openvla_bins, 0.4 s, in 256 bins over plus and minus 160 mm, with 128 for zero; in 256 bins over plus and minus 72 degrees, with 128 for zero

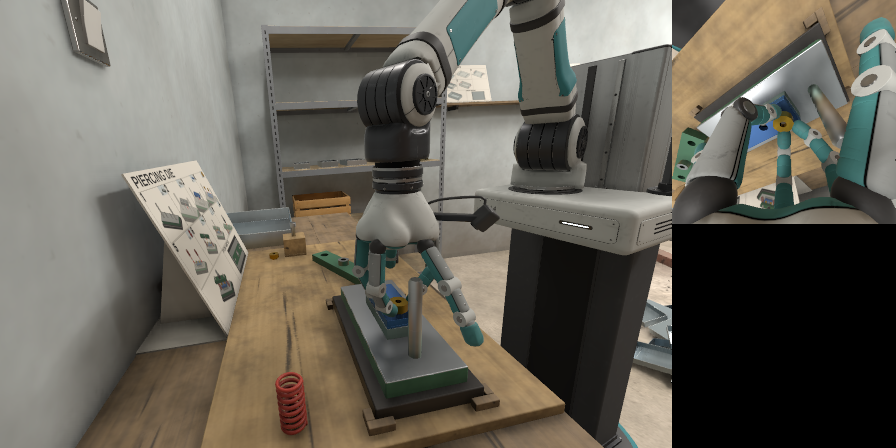R 83 102 408, 6 96 26, -97 12 -21, 21, tips 0 -19 146, 106 -34 135, 11 15 146, -11 15 145, -105 -34 136. Base. Camera 1112, -6 -96 -26

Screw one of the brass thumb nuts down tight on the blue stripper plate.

128 128 128 133 204 148 9 128 131 126 122 130 132 126 125 126 130 125 126 134 130 132 128 128 128
